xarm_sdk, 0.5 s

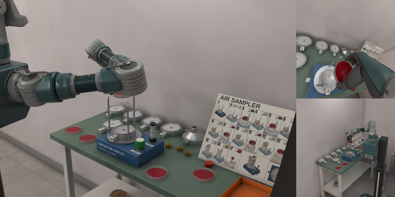R 461 -233 284, 1 0 -100, 82 -57 0, 79, tips 15 1 124, 21 93 126, 4 96 125, -13 93 122, -27 91 109. Base. Camera -645 -1106 772, 78 52 -35, 55 -83 -1
arm.set_servo_cartesian([460.8, -233.2, 284.2, 179.8, -0.2, 55.1])
arm.set_gripper_position(700)
arm.move_thumb(15.4, 0.6, 124.4)
arm.move_index(21.2, 93.3, 125.9)
arm.move_middle(4.1, 96.1, 125.2)
arm.move_ring(-12.5, 92.5, 121.6)
arm.move_little(-27.4, 91.0, 108.6)
base.move(0.0, 0.0, 0.0)

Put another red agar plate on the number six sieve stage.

arm.set_servo_cartesian([462.6, -232.5, 250.0, 179.9, -0.3, 54.9])
arm.set_gripper_position(570)
arm.move_thumb(15.5, 16.5, 125.4)
arm.move_index(19.8, 85.6, 126.4)
arm.move_middle(4.6, 89.8, 125.2)
arm.move_ring(-11.5, 89.5, 121.6)
arm.move_little(-27.4, 91.0, 108.8)
base.move(0.0, -0.1, 0.0)
